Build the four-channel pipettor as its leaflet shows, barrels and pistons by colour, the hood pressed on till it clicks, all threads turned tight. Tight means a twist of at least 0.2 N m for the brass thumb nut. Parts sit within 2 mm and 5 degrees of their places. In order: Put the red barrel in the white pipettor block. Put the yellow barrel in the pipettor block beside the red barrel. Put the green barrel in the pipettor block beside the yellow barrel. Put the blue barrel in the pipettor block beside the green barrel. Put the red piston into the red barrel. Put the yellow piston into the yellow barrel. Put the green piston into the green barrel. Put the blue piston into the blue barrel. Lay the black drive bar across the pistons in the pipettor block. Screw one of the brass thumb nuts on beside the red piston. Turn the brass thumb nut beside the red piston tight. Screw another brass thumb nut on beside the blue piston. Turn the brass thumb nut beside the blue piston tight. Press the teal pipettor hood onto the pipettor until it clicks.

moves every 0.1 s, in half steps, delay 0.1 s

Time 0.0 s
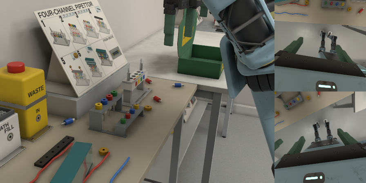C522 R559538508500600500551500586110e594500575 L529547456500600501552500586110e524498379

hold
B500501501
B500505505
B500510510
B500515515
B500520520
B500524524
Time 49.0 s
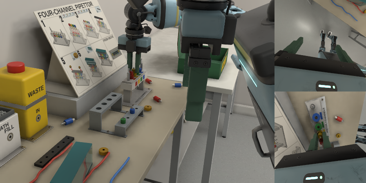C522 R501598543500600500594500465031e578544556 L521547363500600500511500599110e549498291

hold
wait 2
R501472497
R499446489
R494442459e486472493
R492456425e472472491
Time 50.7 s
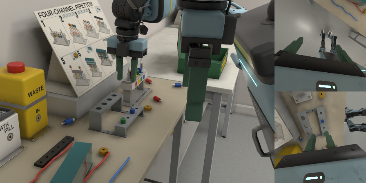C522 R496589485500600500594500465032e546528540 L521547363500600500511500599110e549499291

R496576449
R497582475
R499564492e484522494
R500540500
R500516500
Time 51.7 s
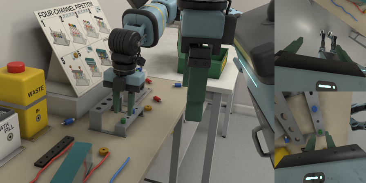C522 R495608476500600500594500465032e539534536 L521547363500600500511500599110e549498291

R500534500500502500500
R500536500
R500524500
R500514500
hold
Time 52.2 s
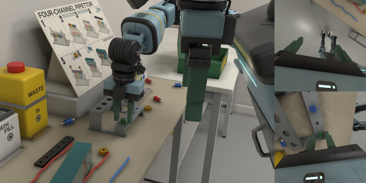C522 R495615476500600500593500464032e537538536 L521547363500600500511500599110e549498291

R500500500
R500500500500500500468
hold
hold
hold
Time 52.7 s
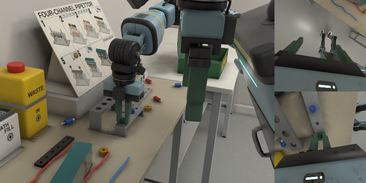C522 R495616476500600500593500464014e537538535 L521547363500600500511500599110e549498291

hold
hold
R500472500
R500440500
R497412499e517458503
R500398500e517452499
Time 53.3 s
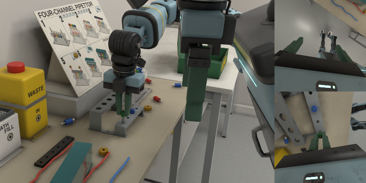C522 R495605476500600500593500464014e539533536 L521547363500600500511500599110e549498291

R499388503e523450503
R501394513e526456504
R505416544
R511446576
R512472600
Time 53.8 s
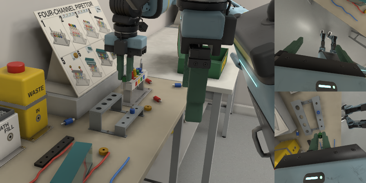C522 R496580484500600500593500464014e549525540 L521547363500600501511499599110e549498290

R514492608
R513500611
R513502611e565530536
R515500610e562524529
R516500612e557526524
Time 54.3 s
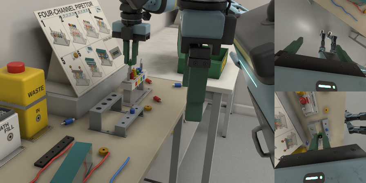C522 R500579514500600500593500464014e567533551 L521547363500600501511499599110e549498290

R515500610e549528520
R515502610e542528516
R515500610e541522512
R514506603
R511528578
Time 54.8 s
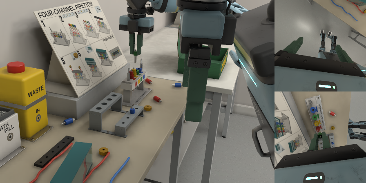C522 R504580543500600499593500464014e578540555 L521547363500600501511500599110e549499290

R507552549
R502552523
R501538506
R499518498
hold
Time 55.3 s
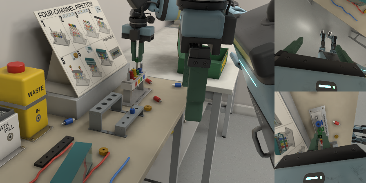C522 R504590550500600500593500464014e581544556 L521547363500600501511500599110e549499291

hold
R500500500
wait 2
R499504498
R497508499
R497510499
R500508500
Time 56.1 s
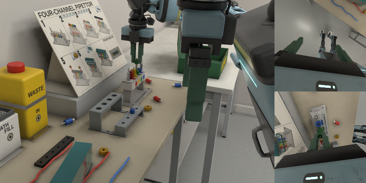C522 R504592550500600500593500464014e581544556 L521547363500600500511500599110e549499291

hold
R500502500
hold
hold
hold
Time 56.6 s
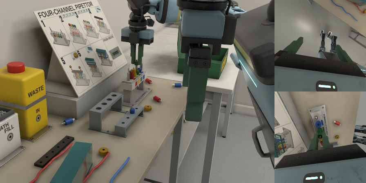C522 R504592550500600500593500464014e581544556 L521547363500600500511500599110e549499291

R500514500
R500526500
R500528500
R500520500
R500512500
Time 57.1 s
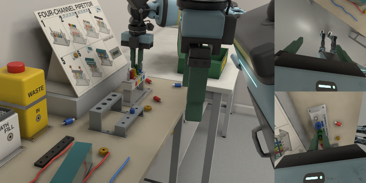C522 R504598549500600500593500464014e581545556 L521547363500600500511500599110e549499291

R500506500500500500518
hold
hold
hold
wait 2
R501472497
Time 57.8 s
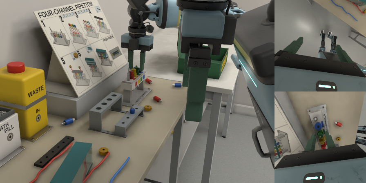C522 R504598549500600500593500464032e581545556 L521547363500600500511500599110e549499291

R499446489
R498444457
R495460421e481472493
R493478398e473474493
R495492392e467478491
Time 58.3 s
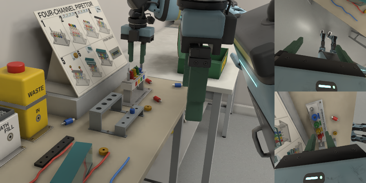C522 R503587538499600500593501464032e577540555 L521547363500600500511500599110e549498291

R496502390e462478489
R495500388
R494504391
R495514392
R496538405
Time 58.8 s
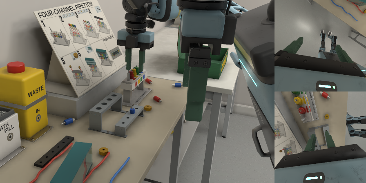C522 R502588508500600501593500464032e564534551 L521547363500600500511500599110e549498291

R497562420e448494478
R497578451e459508483
R500580476e474520492
R501564493e488518499
R500540500e496514502
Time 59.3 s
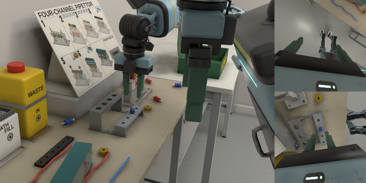C522 R502605493501600500593500464032e554537547 L521547363500600500511500599110e549498291

R500518500
hold
hold
hold
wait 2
R501520502
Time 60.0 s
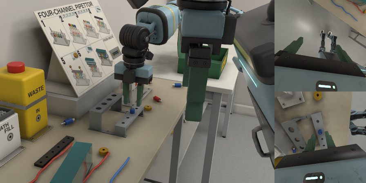C522 R501609493500600500593500464032e554538547 L521547363500600500511500599110e549498291

R501536502
R501536502
R500524500
R500514500
hold
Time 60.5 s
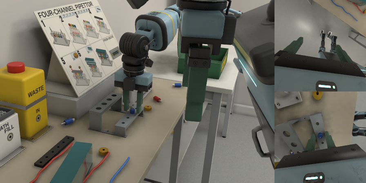C522 R502616494500600500593500464032e553541547 L521547363500600500511500599110e549498291

hold
R500500500500500500468
hold
hold
hold
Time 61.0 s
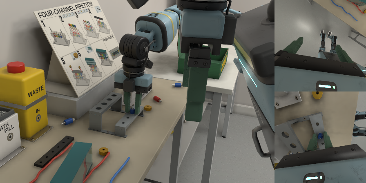C522 R501616494500600500593500464015e553541547 L521547363500600500511500599110e549498291

hold
hold
R500470500
R500438500
R500410500e516464501
R500398500e514456498
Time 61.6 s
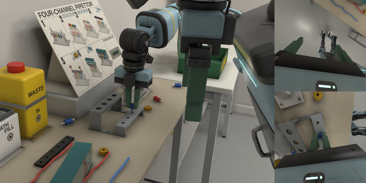C522 R502608494500600500593500464014e555537547 L521547363500600500511500599110e549498291

R499388503
R499392512
R502416543
R507444578
R509474601
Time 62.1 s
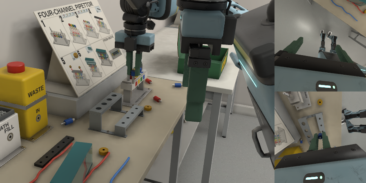C522 R502582500500600500593500464014e563531550 L521547363500600501511499599110e549499290

R509492610e557524524
R508502613e556524521
R509502612e550526517
R509502612e543524513
R510500614
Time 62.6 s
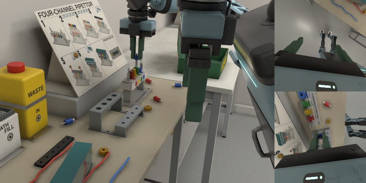C522 R505579532500600499593500464014e577538555 L521547363500600501511499599110e549499290

R509500612
R509508606
R507532578
R504556547
R501554522
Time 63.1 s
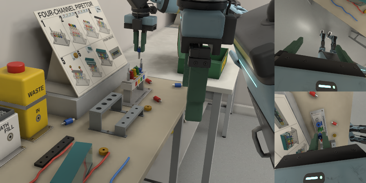C522 R507584555500600499593500464014e583544556 L521547363500600501511499599110e549499290

R500538504
R499518498
hold
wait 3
R499502498
R499506498
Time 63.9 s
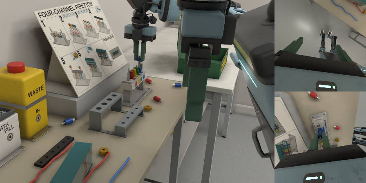C522 R507591556500600500593500464014e583545556 L521547363500600500511500599110e549499291

R499510498
R500508500
hold
R500502500
hold
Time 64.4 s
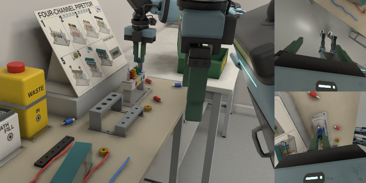C522 R506593556499600500593500464014e583545556 L521547363500600500511500599110e549499291

hold
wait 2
R500514500
R500528500
R500528500
R500520500
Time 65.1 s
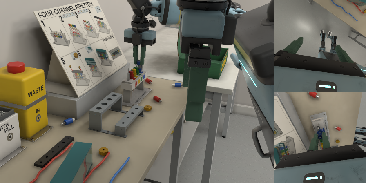C522 R506596556500600500593500464014e584546557 L521547363500600500511500599110e549499291

R502512499
R500506500500500500518
hold
R500500500
hold
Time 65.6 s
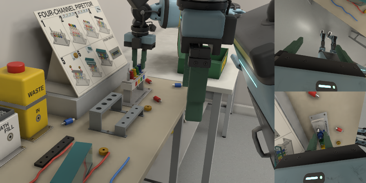C522 R506599556500600500593500464032e584547557 L521547363500600500511500599110e549499291

hold
hold
R499472498
R495442494500500500518
R482430471
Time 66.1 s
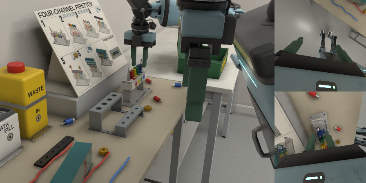C522 R506593556499600500593501464038e583545556 L521547363500600500511500599110e549499291

R469438442e463464491
R456462419e450460487
R451486406e442462483
R447502399
R447506399
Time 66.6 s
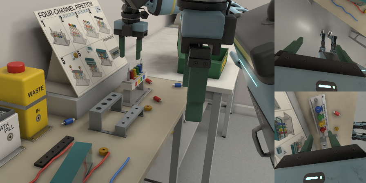C522 R495584534500600500593500464050e570536553 L521547363500600500511500599110e549499291

R448514401
R449522402
R450528404
R451532406e428488458
R450534404e427488452
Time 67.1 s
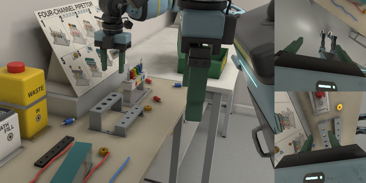C522 R481590508500600500593500464050e550532543 L521547363500600500511500599110e549498291

R450536404e424494444
R450536404
R451536406
R452534405
R452534405
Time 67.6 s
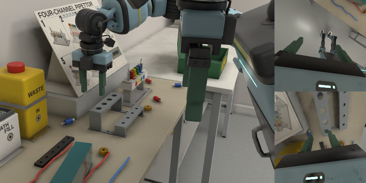C522 R468600483501600500593499464050e530533527 L521547363500600500511500599110e549498291

R450534404501498502500
R450536404e444518416
R450536404e447520408
R451534408e456524408
R457534414
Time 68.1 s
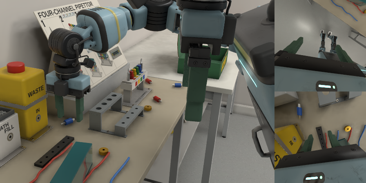C522 R455609457501600500593499464050e514539503 L521547363500600500511500599110e549499291

R462534427
R475532454
R489528481
R497516497
hold
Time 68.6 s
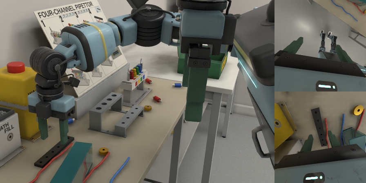C522 R449617446501600500593500464050e510546490 L521547363500600500511500599110e549499291

hold
hold
hold
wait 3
R502520499
R504538498
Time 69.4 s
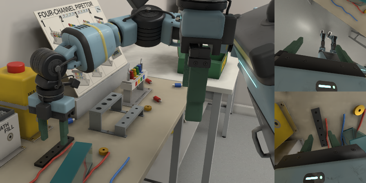C522 R449618446500600500593500464050e510546490 L521547363500600501511500599110e549499291

R504542500
R501528502
R500514500
hold
hold
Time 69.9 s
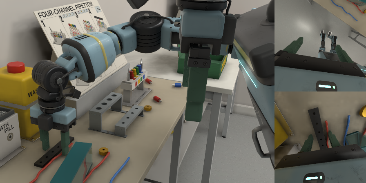C522 R449624446500600500593500464050e509550490 L521547363500600500511500599110e549499291

R500502500500498500460
R500502500500498500460
R500500500500500500460
R500498500500500500470
hold
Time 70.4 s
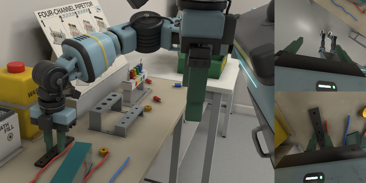C522 R449624446500600500594500465025e509550490 L521547363500600500511500599110e549499291

hold
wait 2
R502472505
R507442516
R519422537
R534422559
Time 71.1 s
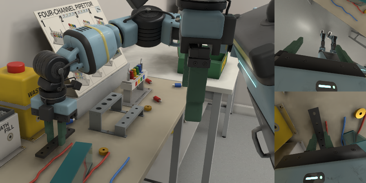C522 R452612452500600500594500465025e511543496 L521547363500600501511499599110e549499291

R538426575
R543434584499502498500e545450585
R547446589
R549456594
R551462598
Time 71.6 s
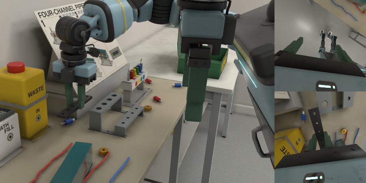C522 R463598472500600500593500465025e524532519 L521547363500600501511499599110e549499290

R550462596
R549462594
R549462594e575488567
R550464596e573490559
R550466596e576498556
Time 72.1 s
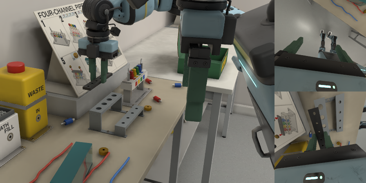C522 R477588498500600500594500465025e543529538 L521547363500600501511499599110e549498290

R552474599e574510552
R553480601e577514548
R555490600
R554498599
R553500601
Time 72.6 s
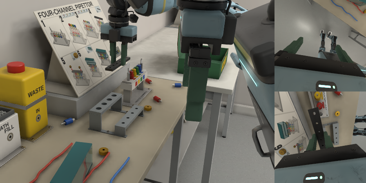C522 R493584527500600500594500465025e564534551 L521547363500600501511499599110e549498290

R553500601500502500500
R549508592
R542518578
R525524546501500497500
R511526519
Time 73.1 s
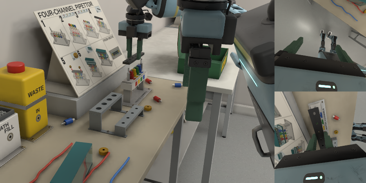C522 R503587546500600500593500464025e579542556 L522547363500600501511500599110e549498290

R502518504
hold
hold
hold
R497504499
R497510497
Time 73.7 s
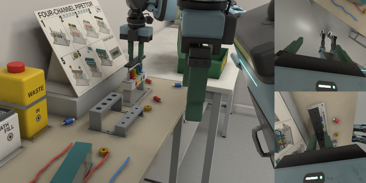C522 R503590547500600500593500464025e579543556 L521547363500600500511500599110e549498291

R499518498
R502524499
R500526500
R500518500
R500510500
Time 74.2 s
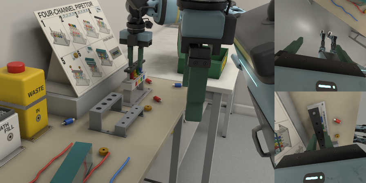C522 R503595547500600500593500464025e579544556 L521547363500600500511500599110e549498291

hold
hold
hold
R500504500500500500517
hold
hold
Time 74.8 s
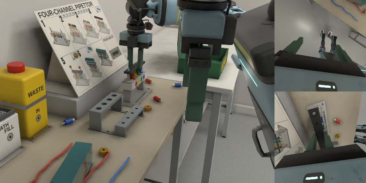C522 R503595547500600500593500464033e579544556 L521547363500600500511500599110e549498290

hold
R498484496
R499456492e498484496
R493442470500494500504e487476495
R486448436500484500500e474472492
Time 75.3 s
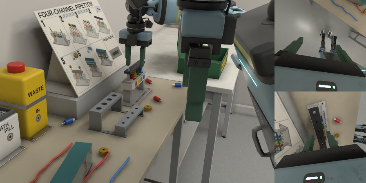C522 R502590545500600500593500464043e578541555 L521547363500600500511500599110e549499291

R481468405500476500500e462474489
R477490392500474500500e453470484
R478512389499472498500
R479522391498472501500
R479532391498474501500
